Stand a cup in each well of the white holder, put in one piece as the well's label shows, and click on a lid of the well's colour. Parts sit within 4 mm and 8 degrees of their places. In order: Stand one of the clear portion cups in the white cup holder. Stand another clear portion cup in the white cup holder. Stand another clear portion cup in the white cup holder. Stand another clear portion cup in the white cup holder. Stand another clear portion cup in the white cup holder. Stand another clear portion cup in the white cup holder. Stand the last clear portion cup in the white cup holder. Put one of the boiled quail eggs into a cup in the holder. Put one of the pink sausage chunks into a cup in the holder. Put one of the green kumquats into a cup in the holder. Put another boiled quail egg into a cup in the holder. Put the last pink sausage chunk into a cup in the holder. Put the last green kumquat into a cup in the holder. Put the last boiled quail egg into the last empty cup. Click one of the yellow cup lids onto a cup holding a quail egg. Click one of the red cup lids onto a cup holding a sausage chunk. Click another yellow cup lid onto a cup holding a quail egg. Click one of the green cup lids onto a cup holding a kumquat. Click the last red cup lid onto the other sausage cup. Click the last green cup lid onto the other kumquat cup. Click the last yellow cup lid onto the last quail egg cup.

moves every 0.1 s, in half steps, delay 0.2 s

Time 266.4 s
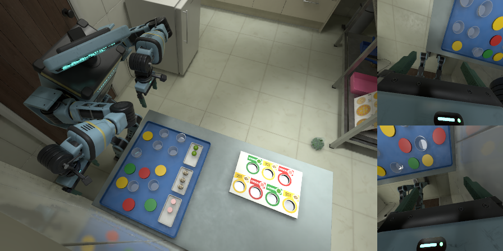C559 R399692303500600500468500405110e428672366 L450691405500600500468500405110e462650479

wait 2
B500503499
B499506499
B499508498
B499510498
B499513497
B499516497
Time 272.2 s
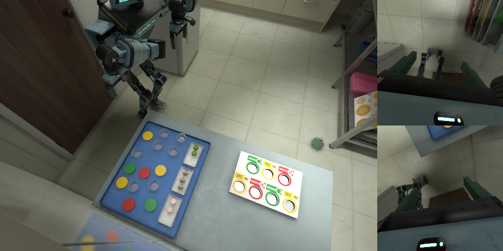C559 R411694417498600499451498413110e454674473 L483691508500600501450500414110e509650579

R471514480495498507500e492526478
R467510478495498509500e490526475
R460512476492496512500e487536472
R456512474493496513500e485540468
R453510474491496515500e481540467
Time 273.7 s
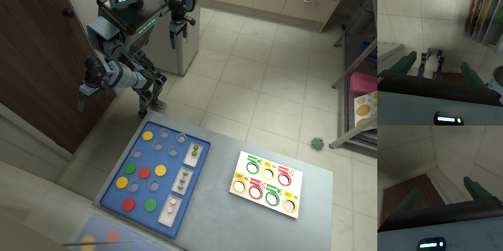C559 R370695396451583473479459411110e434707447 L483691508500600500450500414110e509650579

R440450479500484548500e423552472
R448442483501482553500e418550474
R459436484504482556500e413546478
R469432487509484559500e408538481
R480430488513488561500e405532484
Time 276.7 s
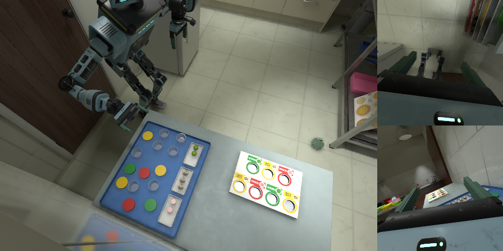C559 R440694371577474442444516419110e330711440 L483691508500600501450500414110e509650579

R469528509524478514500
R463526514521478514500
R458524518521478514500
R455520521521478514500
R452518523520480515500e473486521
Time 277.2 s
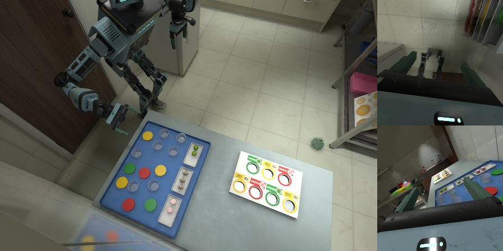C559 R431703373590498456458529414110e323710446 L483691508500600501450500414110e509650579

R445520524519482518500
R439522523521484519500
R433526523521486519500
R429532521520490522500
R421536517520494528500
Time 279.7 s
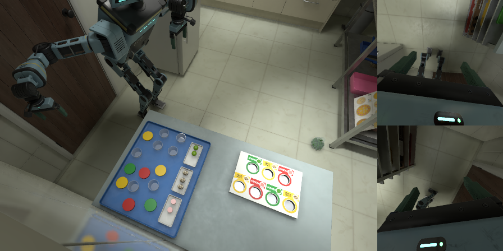C559 R312727398507600497401506486110e298684476 L483691508500600500450500414110e509650579

R482492507503506507500
R490496503
R496500501501502502500
hold
hold
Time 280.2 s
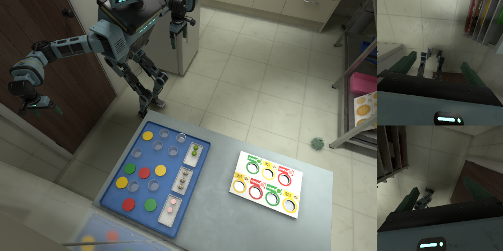C559 R307725400500600500400500493110e298682477 L483691508500600501450500414110e509650579

hold
B501500500
B506500500
B513500500
B520500500
B526499500
B532499500
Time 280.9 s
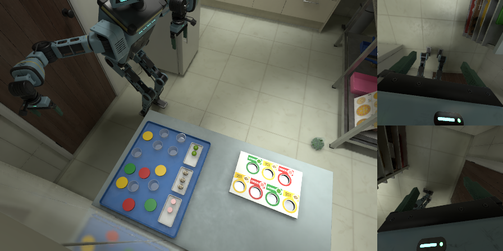C559 R308725399500600500400500493110e300682475 L485691507500600500450500414110e512650577

R502500499 B537499500
B543499500
B549499500
B553499500
B557499501
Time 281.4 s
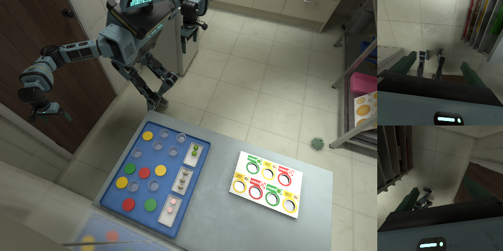C559 R324725389500600500400500493110e316682465 L501691497500600500450500414110e527650568

B561499501
B565499500
B567499500
B569499500
B571499500
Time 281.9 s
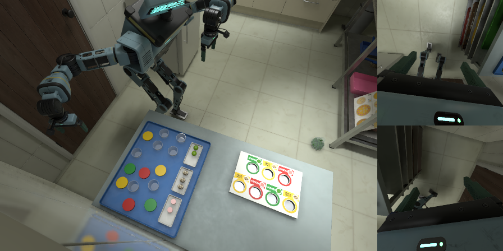C559 R352725372500600500400500493110e343682448 L528691480500600500450500414110e555650551

B572498500
B572498500
B571499501
B571499501
B569499500
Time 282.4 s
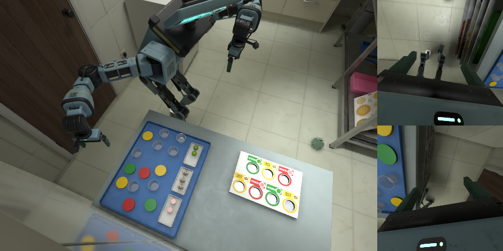C559 R386725351500600500400500493110e377682428 L562691460500600501450500414110e588650530

B567498500
B565498500
B562499500
B557499500
B553499500
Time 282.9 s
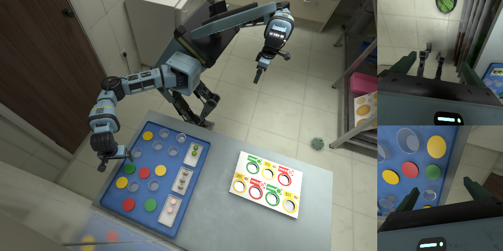C559 R418725332500600500400500493110e409682408 L594691440500600501450500413110e620650511

B548499500
B543499500
B538499501
B533500501
B526500500
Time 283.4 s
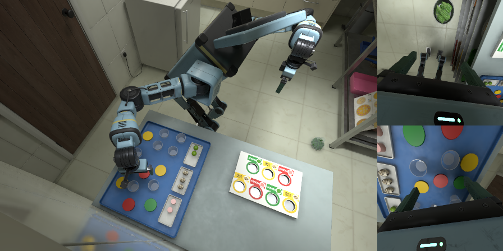C559 R442725317500600500400500493110e433682393 L618691425500600501450500413110e644650496

B519500500
B513500500
B507500500
hold
hold
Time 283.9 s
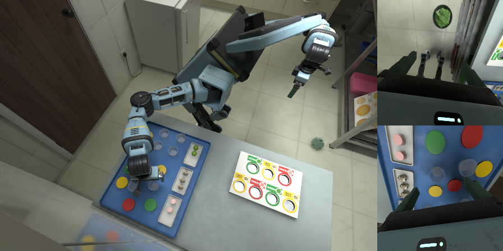C559 R454725310500600500400500493110e445682386 L630691419500600501450500413110e656650489

hold
hold
hold
R507516497e502520493
R511532494500502500460e502538496
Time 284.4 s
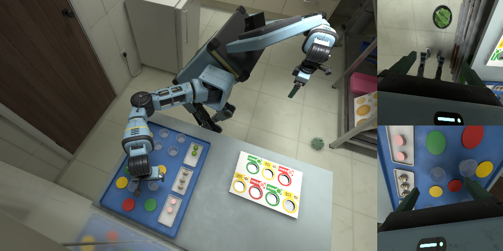C559 R454725310500600500400500493110e445682386 L630691419500600501450500413110e656650489

R508548494500502500460e502536496
R503556497500500500463
R503544500
R500524500
hold
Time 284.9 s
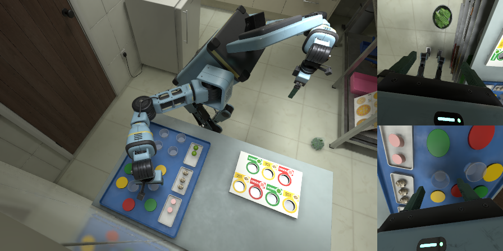C559 R456735309500600500400500493073e445689385 L630691418500600501450500413110e656650489

R498504501
hold
hold
hold
R500514500
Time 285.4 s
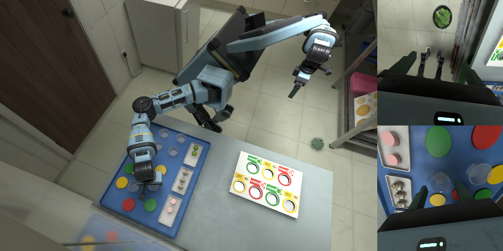C559 R456738309500600500400500493064e445690386 L630691419500600501450500413110e656650489

R498526501
R498526501
R500520500
R500512500
R500508500
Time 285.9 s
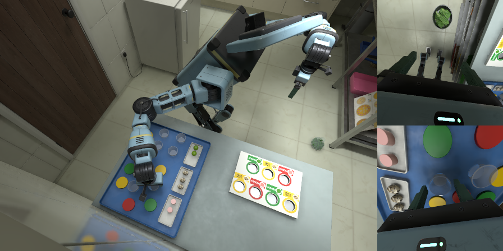C559 R456743309500600500400500493064e445692386 L630691418500600501450500413110e656650489

hold
hold
R500500500500500500485
hold
hold
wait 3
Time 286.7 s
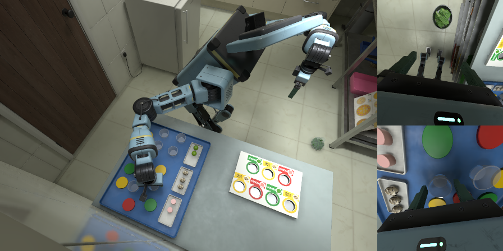C559 R456744309500600500400500493064e445693386 L630691419500600501450500413110e656650489

hold
hold
R512474498
R530448496
R561446492
R587456490
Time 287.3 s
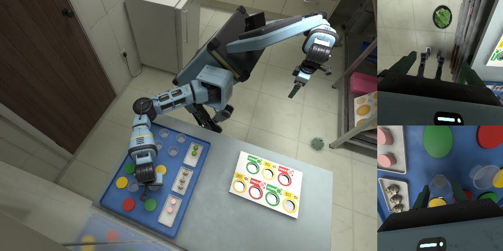C559 R456742309500600500400500493051e445692386 L630691418500600501450500413110e656650489

R601470488
R605482487e519490457
R608492488e524492450
R608496488e529498446
R608498488e533496442
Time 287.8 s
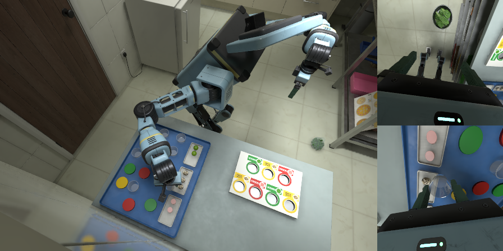C559 R480731306499600500400499493051e449689377 L630691418500600501450500413110e656650489

R608500488e538496442
R608502488e544494439
R608502488e548500438
R606500489e554504439
R606500489
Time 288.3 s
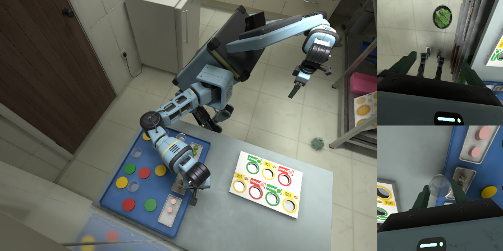C559 R509731303499600500400499493051e459687361 L630691418500600501450500413110e656650489

R608500488
R610500486
R607500486
R606502489
R608502488
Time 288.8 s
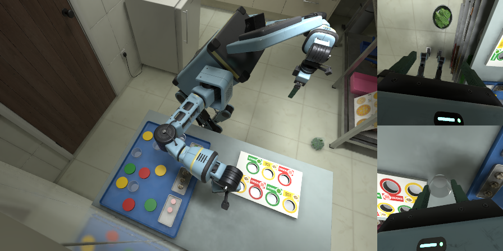C559 R539731300499600500400499493051e476686345 L630691419500600501450500413110e656650489

R608502488
R608500488
R608502488
R607506486
R604508489
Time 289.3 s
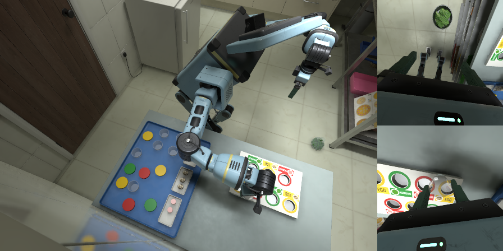C559 R569731297499600500400499493051e501682333 L630691418500600501450500413110e656650489

R592510490
R577514490
R548516492
R523514497
R507508499
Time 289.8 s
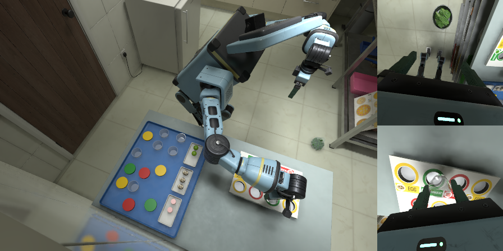C559 R595733295499600500400499493051e527679330 L630691419500600501450500413110e656650489

hold
hold
hold
hold
R500514503e496498501
R498528507e497494500
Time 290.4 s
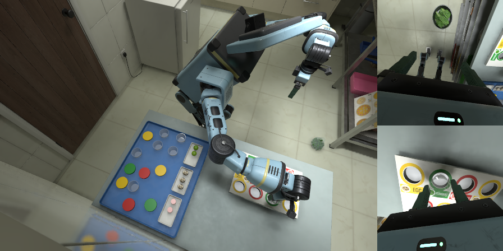C559 R599735294500600500400500493051e530679330 L630691419500600501450500413110e656650489

R498528507
R500520503
R500514500
R500508500
R500504500
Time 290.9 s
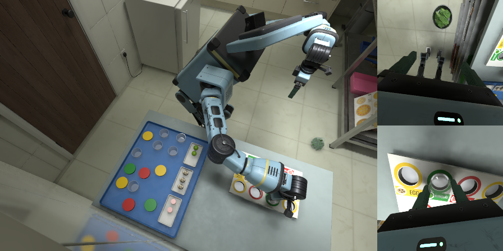C559 R598741295500600500400500493051e529679330 L630691418500600501450500413110e656650489

hold
hold
R500500500500500500512
hold
hold
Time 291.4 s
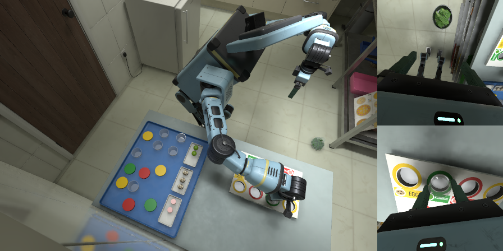C559 R598742295500600500400500493051e529680330 L630691419500600501450500413110e656650489

hold
R500496500
R498472501
R491452505
R459458520
R425476537
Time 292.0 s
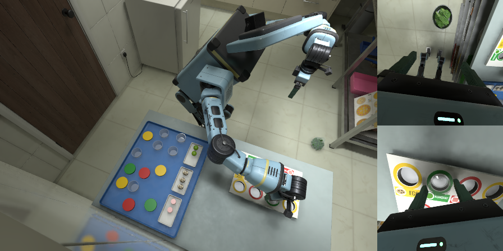C559 R598739295500600500400500493063e529679330 L630691418500600501450500413110e656650489

R408490545
R405498548
R407500547
R407500547
R407500547
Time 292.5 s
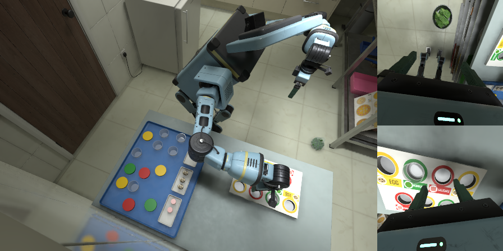C559 R579733304500600499400500493063e506678332 L630691418500600501450500413110e656650489

R404500546
R404500546
R407500547e414532553
R407500547e416528562
R405500548
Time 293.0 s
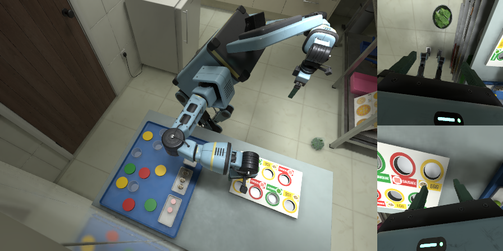C559 R553733317500600499400500493063e480687342 L630691418500600501450500413110e656650489

R407500547
R405500545
R405500545e430516592
R407500547e435500598
R407500547e443500602
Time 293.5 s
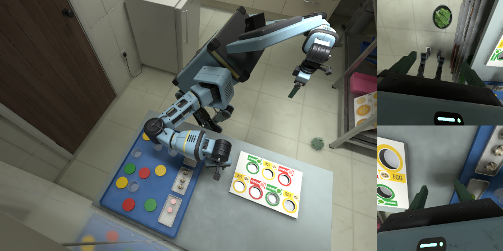C559 R528733329500600499400500493063e459696362 L630691418500600501450500413110e656650489

R407500547e450496610
R407500547e458484613
R408502545e467490616
R408506545
R410508544
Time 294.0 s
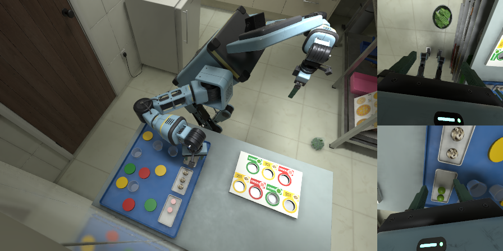C559 R504733340500600500400500493063e444695391 L630691418500600501450500413110e656650489

R420510538
R437512530
R461514518
R482512509
R493508503
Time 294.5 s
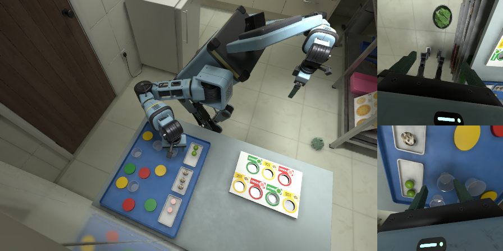C559 R479736352500600500400500493063e441697418 L630691419500600501450500413110e656650489

hold
hold
hold
hold
R500514500
R498528501
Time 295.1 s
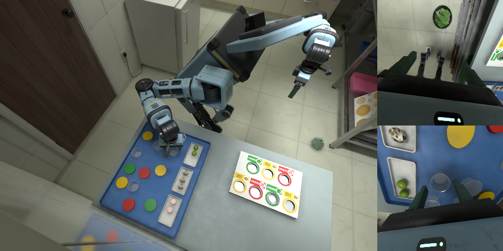C559 R477738354500600500400500493063e442698421 L630691419500600501450500413110e656650489

R500528503
R500520500
R500512500
R500508500
hold
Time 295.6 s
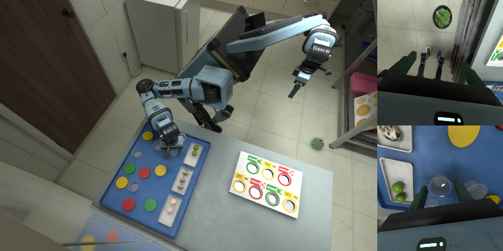C559 R477743354500600500400500493063e442700423 L630691419500600501450500413110e656650489

hold
R500500500500500500486
hold
hold
hold
